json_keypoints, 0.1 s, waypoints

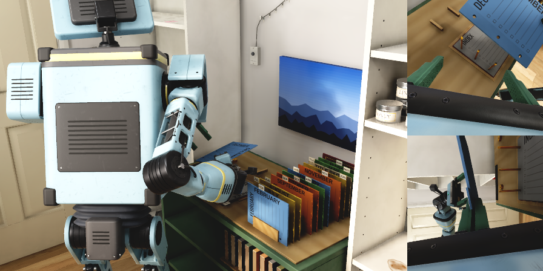R 155 -327 175, 96 26 -11, -5 -24 -97, 3. L 356 -245 177, -30 -65 -70, -91 41 1, 110. Base. Camera -1315 -407 817, 94 8 -34, 8 -100 -4
{"right": {"points": [40.3, -358.3, 188.6, 156.0, -324.5, 186.1, 154.7, -330.0, 163.5]}, "left": {"points": [391.3, -167.1, 260.5, 296.3, -218.6, 177.2, 415.0, -271.8, 176.2]}, "base": [0.0, 0.0, 0.000]}

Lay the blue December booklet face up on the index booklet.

{"right": {"points": [40.5, -366.8, 128.8, 157.6, -338.7, 126.6, 155.9, -340.3, 106.5]}, "left": {"points": [391.4, -168.6, 261.5, 297.0, -219.8, 177.1, 415.8, -272.7, 176.6]}, "base": [-0.1, 0.1, 0.000]}
